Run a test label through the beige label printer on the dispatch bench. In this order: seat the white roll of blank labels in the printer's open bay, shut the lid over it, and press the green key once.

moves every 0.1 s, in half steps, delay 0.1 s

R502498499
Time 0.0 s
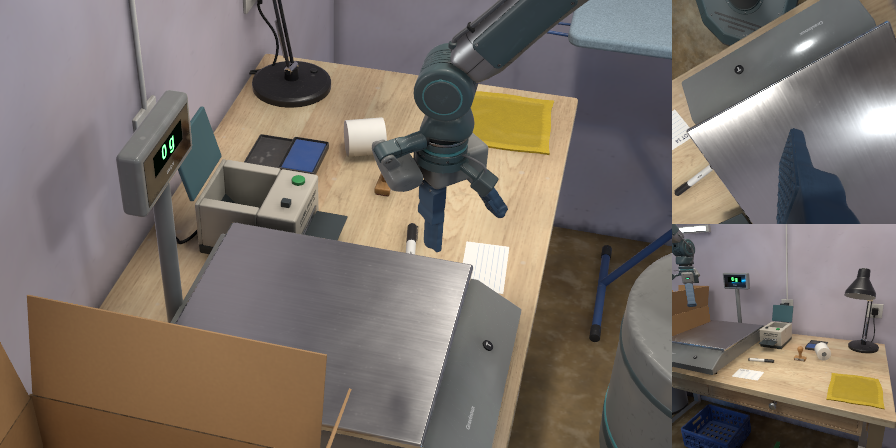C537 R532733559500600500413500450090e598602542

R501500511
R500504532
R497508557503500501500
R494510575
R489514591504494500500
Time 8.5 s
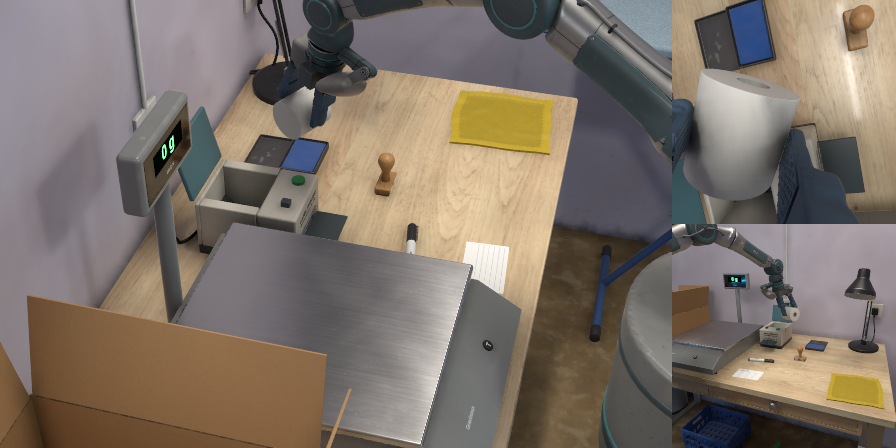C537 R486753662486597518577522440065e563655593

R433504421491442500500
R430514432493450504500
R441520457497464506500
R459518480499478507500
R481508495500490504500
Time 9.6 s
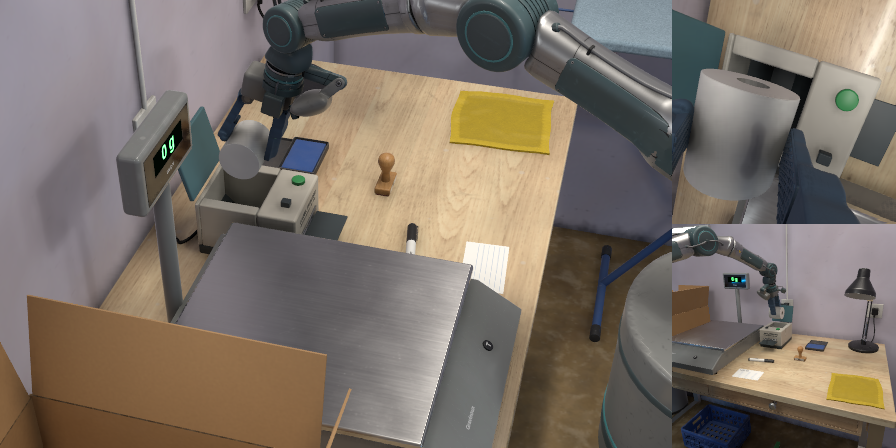C537 R469757648479598506594522475065e556664590

R504498503
hold
hold
R503494498501500502500
hold
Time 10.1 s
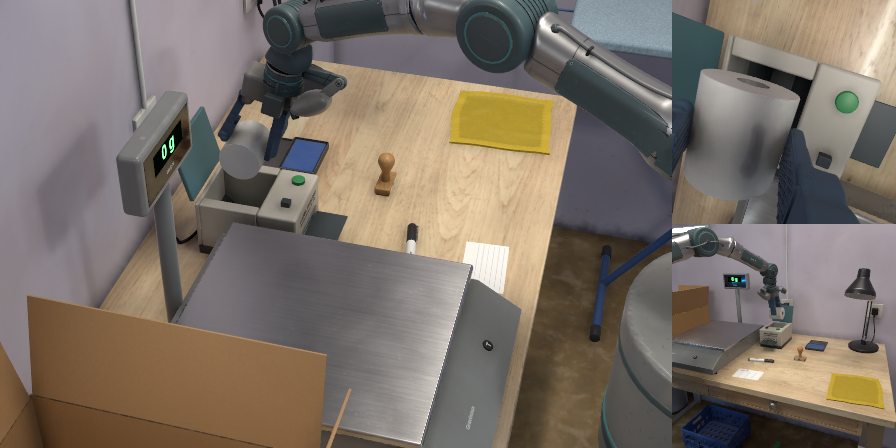C537 R469758648479598506594522475065e556665590

R496502500
R483514503
R479532503
R485546502
R494552501
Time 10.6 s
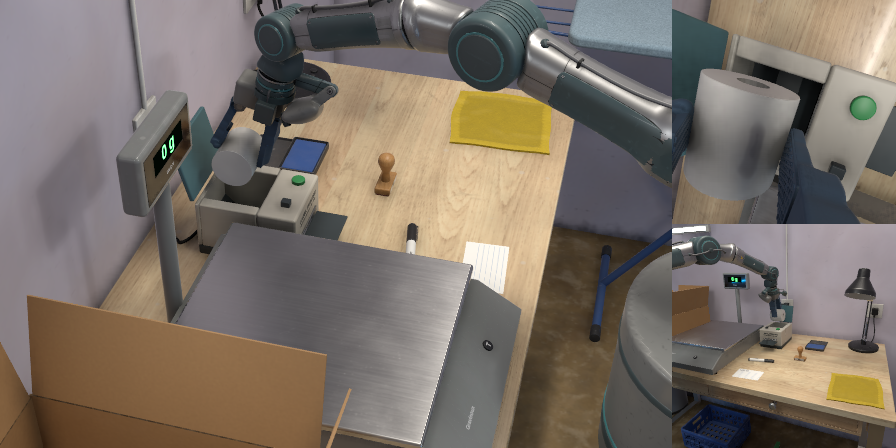C537 R465765649479598506594522474065e553675591

R500552500500500504500
R500550500
R499548498
R499540498
R499530498
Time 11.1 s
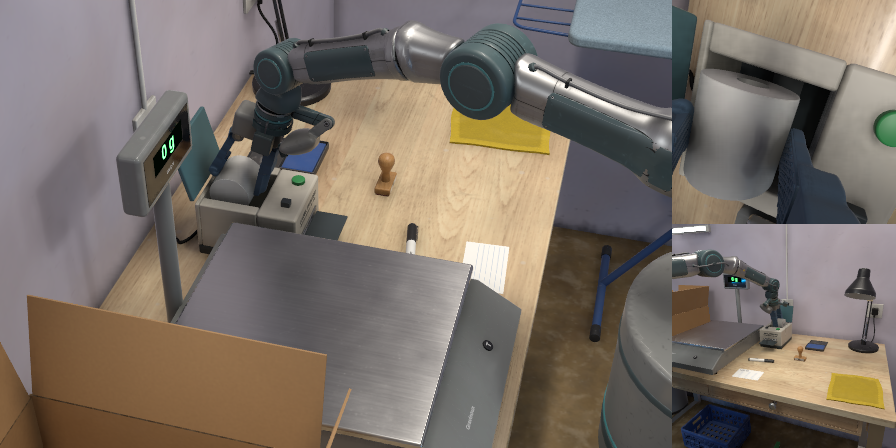C537 R463779649478597506594523474065e551686592

R500522500
R502516499
R502512499
R502508499
R503506498500500500510
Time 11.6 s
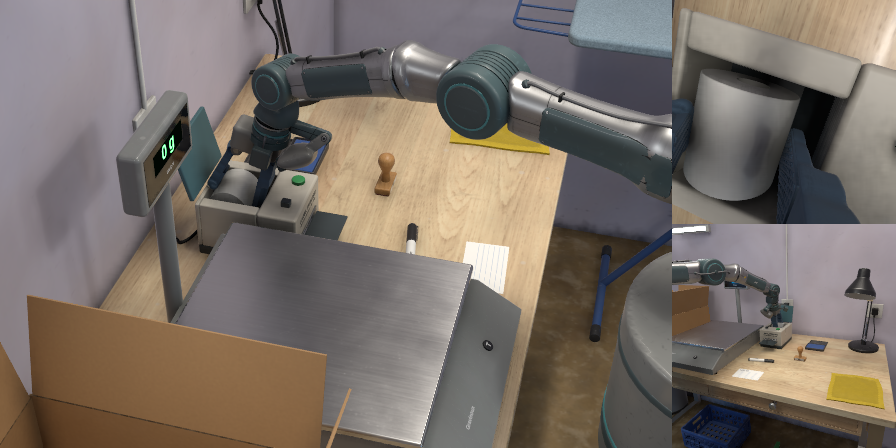C537 R462785650477597507594524475065e551693592

R507504496499500498504
hold
hold
hold
hold
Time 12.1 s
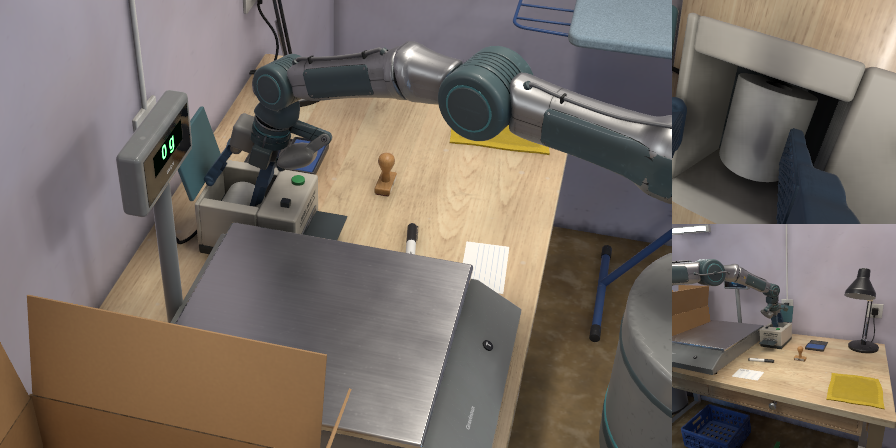C537 R462784650475597507593526475070e551693592

hold
hold
R512498493
R514484492
R514464492
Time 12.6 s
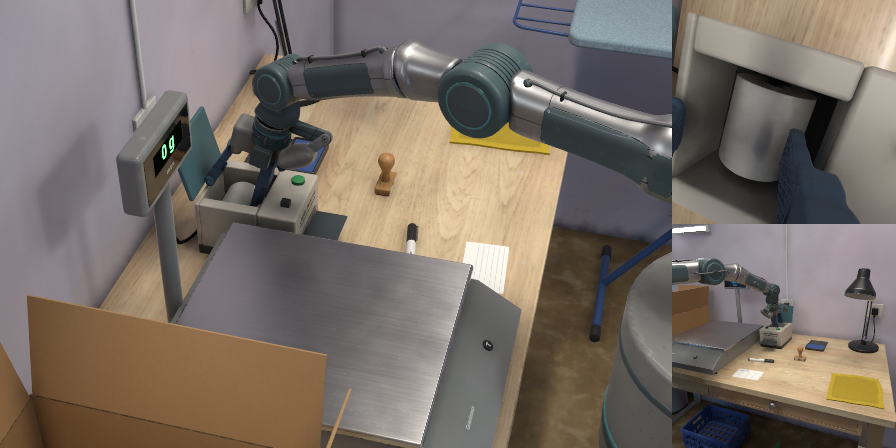C537 R462783650477597506594524475069e551691592

R513444495
R512428498503502501500
R508418502507502508497
R497414515513504515500
R489420534520506523500
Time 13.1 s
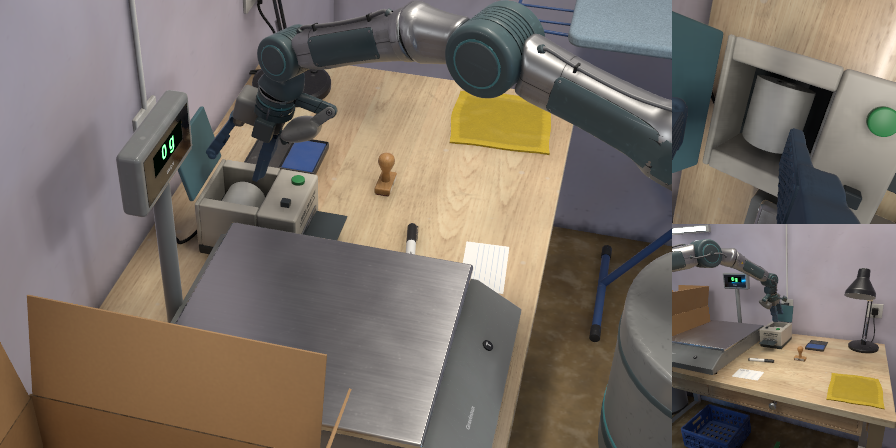C537 R463765651471595512592531474066e554670590

R476434550524506526500
R466448558524508526500
R455468559520506523500
R451482555516506521500
R452500545513504515500
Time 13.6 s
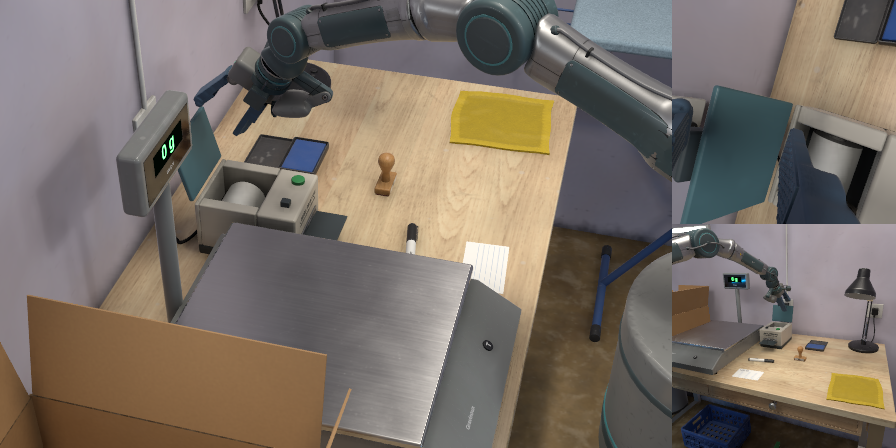C537 R452754666453583531581554477066e555669591

R456512532511502512500
R467522519
R480526509
R494516501
hold
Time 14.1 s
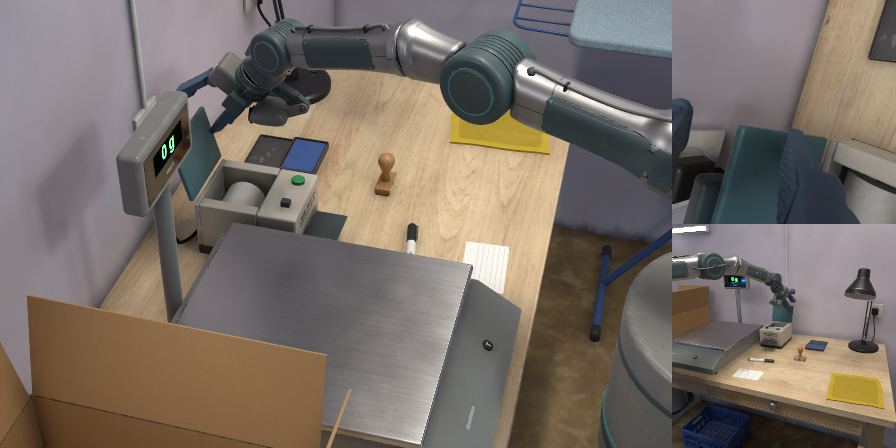C537 R444760671450579535578559479066e552689593

hold
hold
hold
hold
R507496496
R509496495
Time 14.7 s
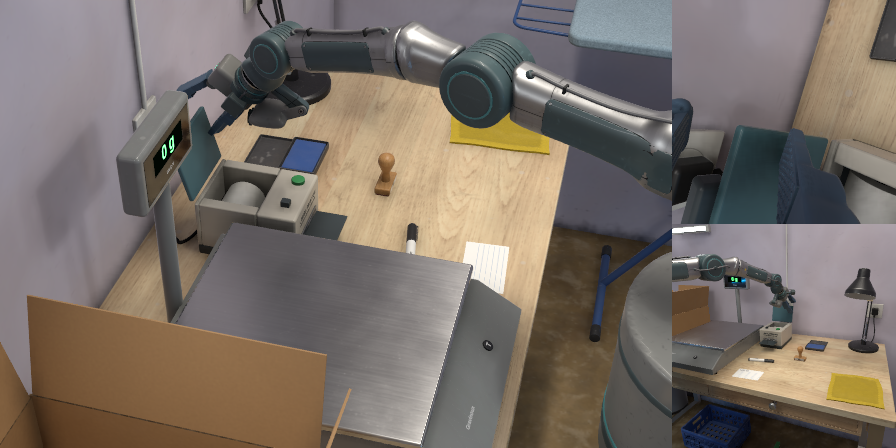C537 R444759671449579535578559479066e552688593

hold
hold
hold
R510512497500502500500
R514526497
R519530494
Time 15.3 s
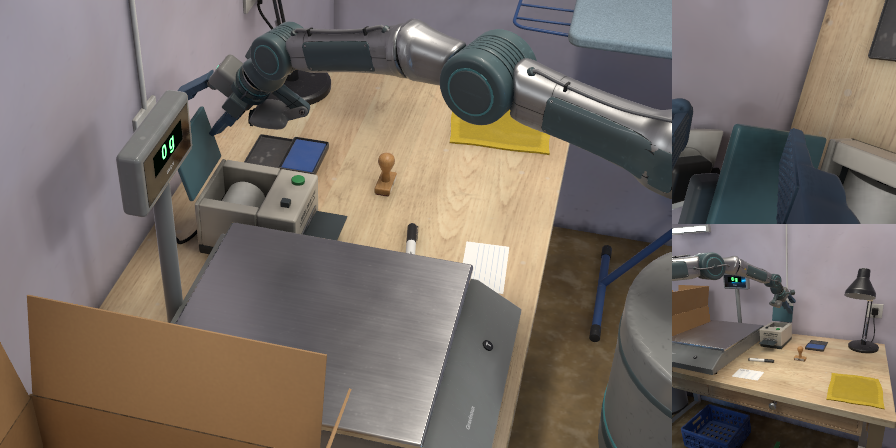C537 R444761671450579536578559479066e552687593

R524524493500502500491
R532506491501502502500
R537492488501500502477
R548498487501502502500
R548508487504502503478
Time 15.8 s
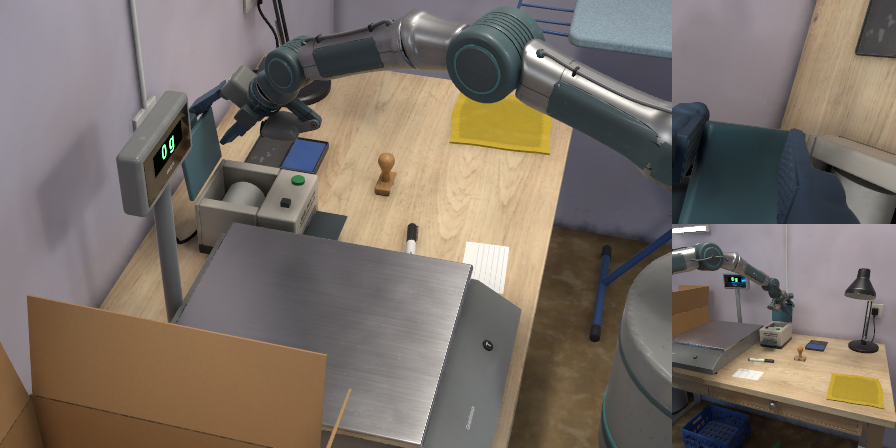C537 R451763669448577537576562479044e555673592

R546496488508504509500
R551494485510506513491
R552504487511506515500
R545518486510504513500
R538528490507502512500
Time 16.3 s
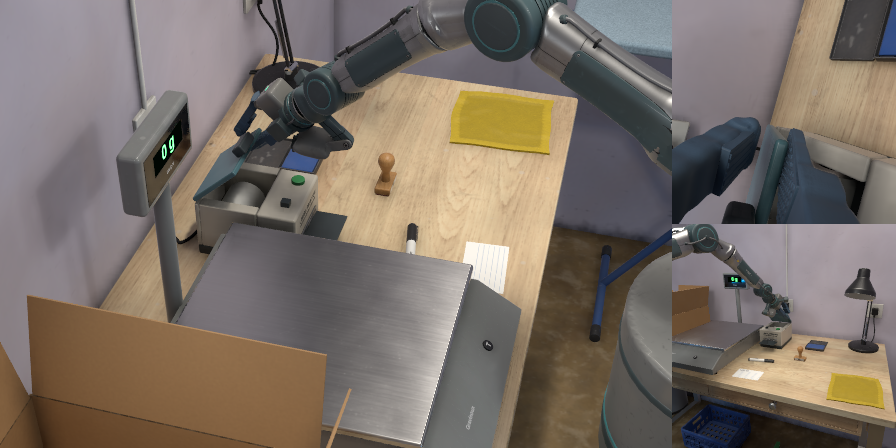C537 R463765666442567546568571481020e559660591

R533530493506504510500
R535526489504504507500
R541512484502502503500
R544496480496504505500
R540484477491508508500
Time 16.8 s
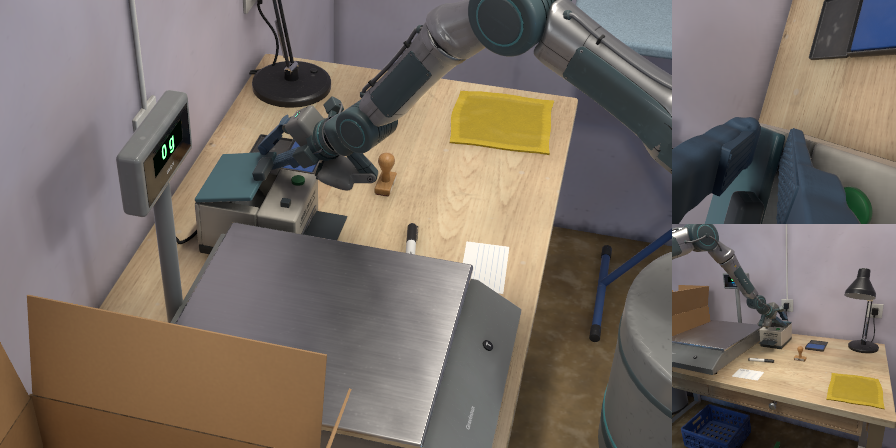C537 R473771663438561549562577482020e561657592

R522476483485514511500
R495470496482516513500
R471476505484514512500
R460486511489512509500
R462502510494508506500
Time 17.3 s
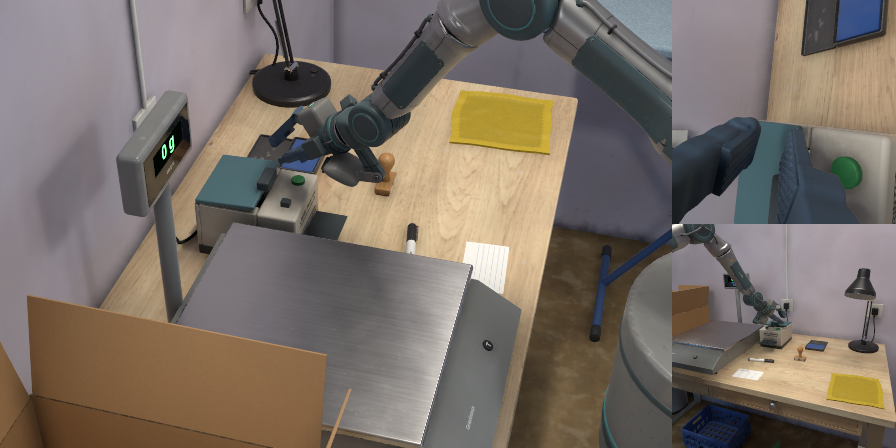C537 R472766661438562548551579464020e561655590

R472516507497502504500
R486526503
R497524502
R502520499
R503522498
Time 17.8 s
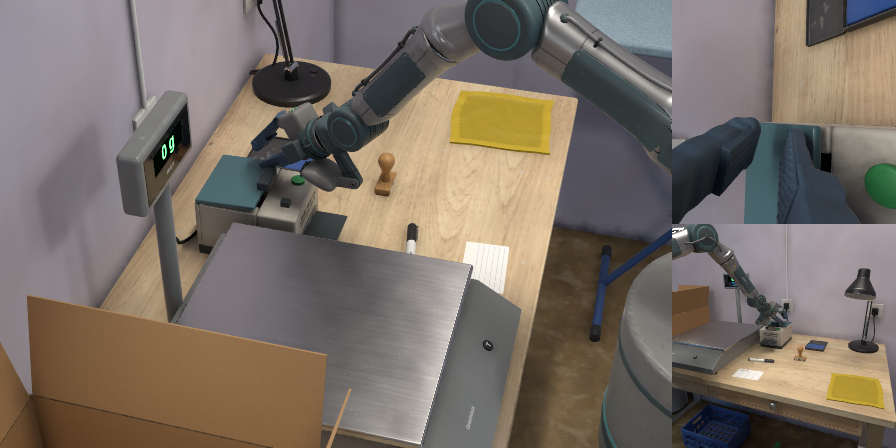C537 R466771663438561549548579462020e558662591

R503522498
R503516498
R503506498
R507488496
R516472488
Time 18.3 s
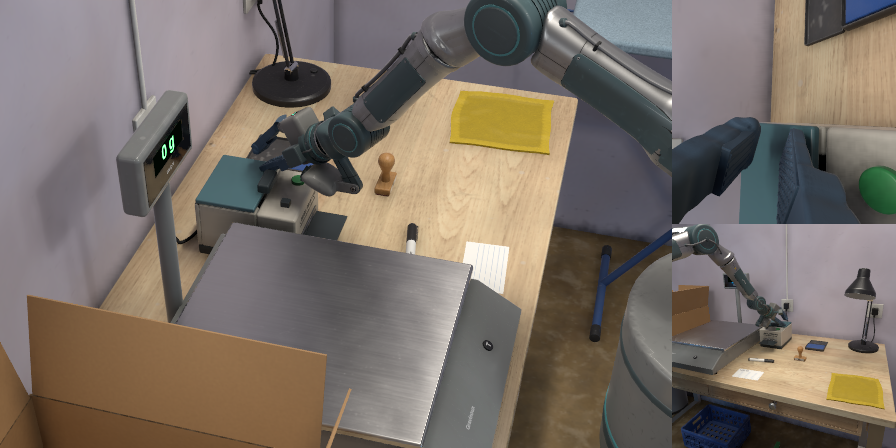C537 R467772663438561549548579462020e558662591

R530460481
R544460475500502500500
R552478473
R548494475
R539504483500502500500
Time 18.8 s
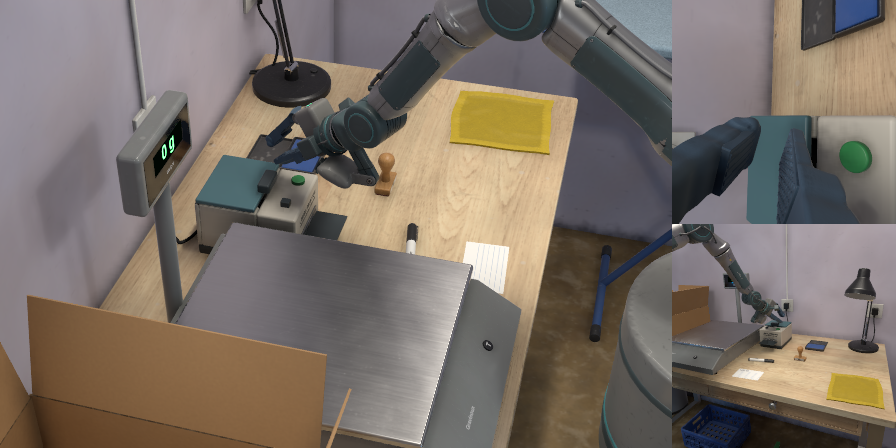C537 R476766657438562549548579461020e563650589

R526502490
hold
hold
hold
hold
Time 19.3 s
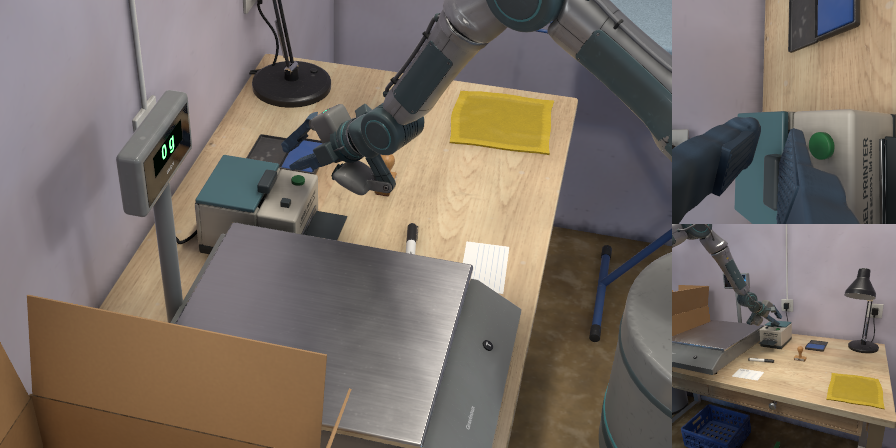C537 R480767656439562550548579461020e563649589

hold
R500496500
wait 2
R503498501
hold
R502500499
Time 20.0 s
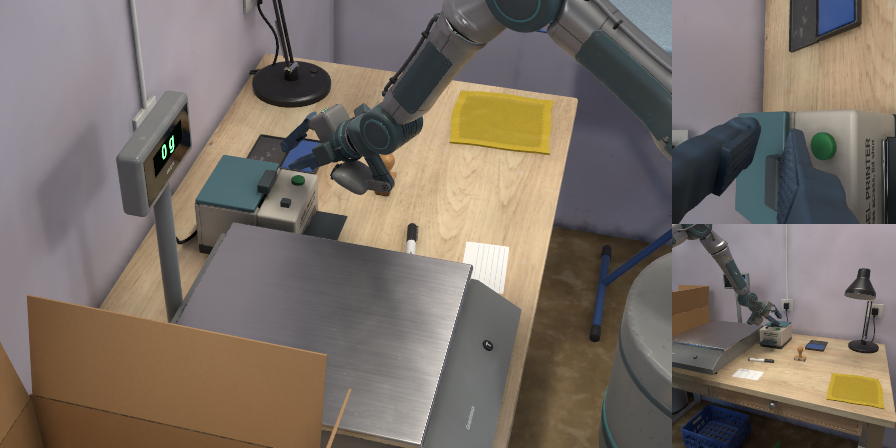C537 R480767656439562550548579461020e563649589

R502512499500498500500
R502526499
R503528501
R501520502
R502516499
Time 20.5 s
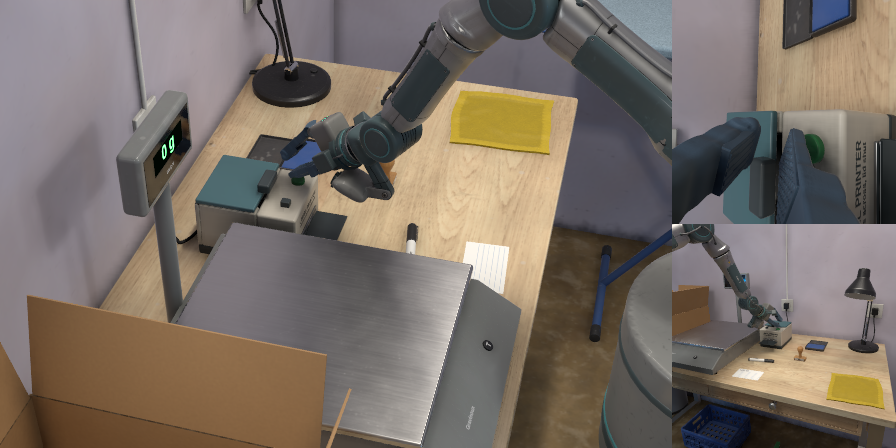C537 R479772656438562549548579461020e562654590

R503512498
R503510498
hold
hold
R509480495499500498513
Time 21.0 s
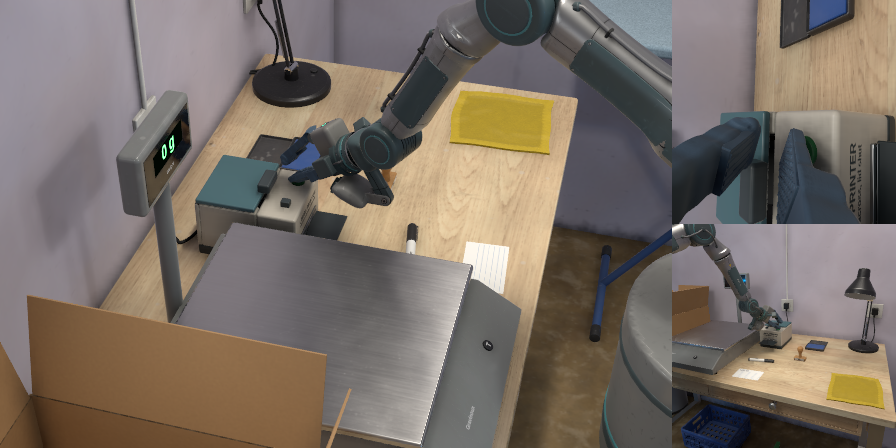C537 R479774656438561549548579462020e561655591

R515452489499500498540
R530426476500500500540
R544418464500500500540
R553422459500500500527
R554434458
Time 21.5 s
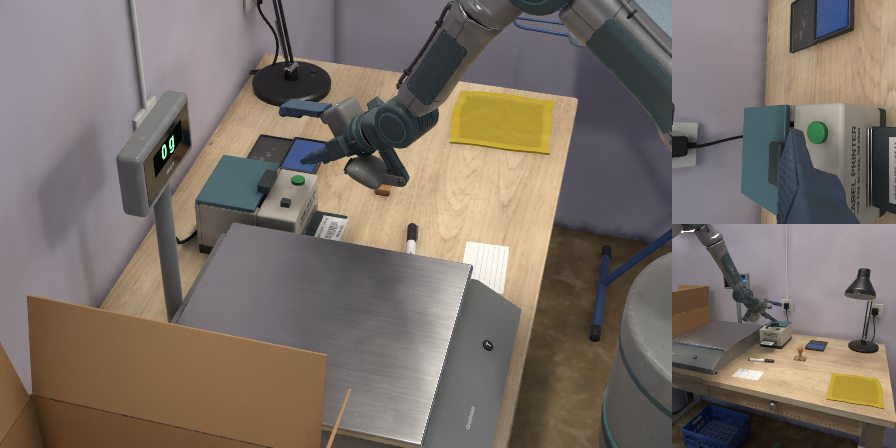C537 R488757649438561549548579462090e569638584

R547452465
R535468473
R519484485
hold
hold
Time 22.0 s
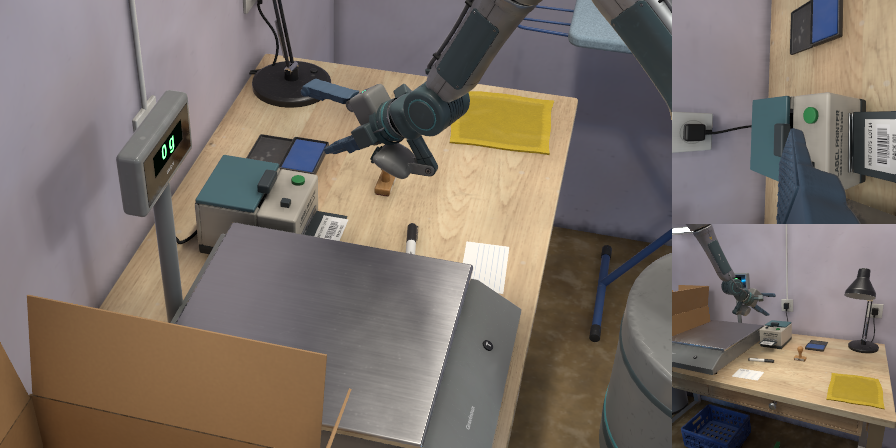C537 R495750644438562549548579462090e574629580

hold
hold
hold
hold
hold
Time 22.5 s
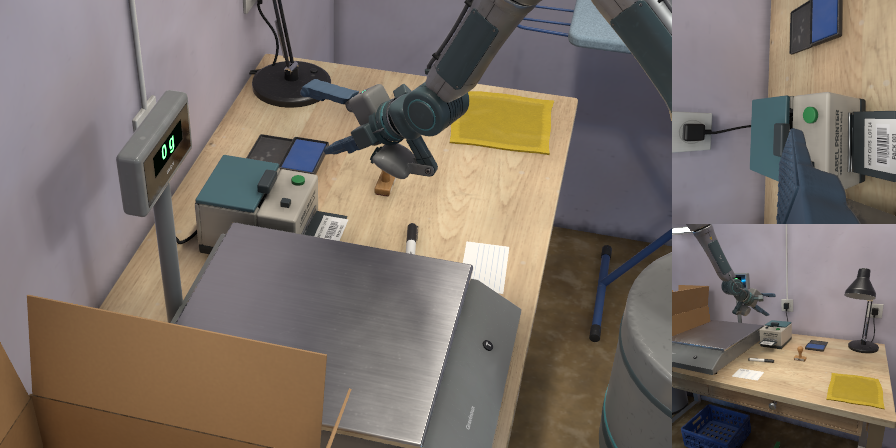C537 R495750644438562549548579462090e574629580

hold
hold
hold
hold
hold
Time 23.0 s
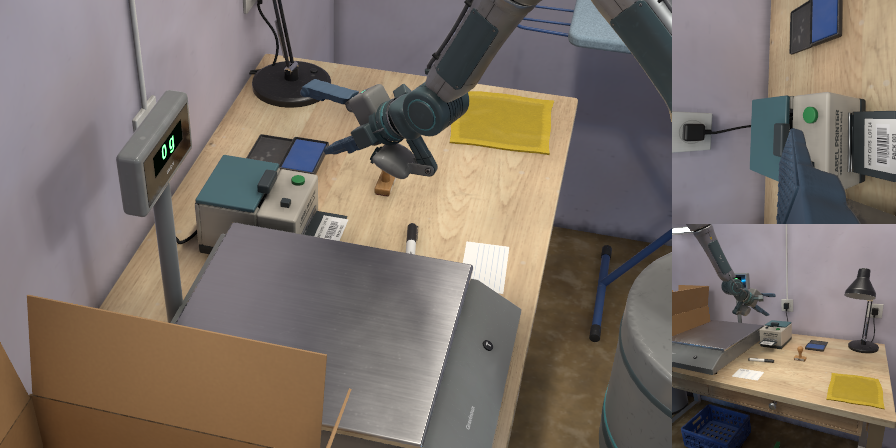C537 R495750644438562549548579462090e574629580

done
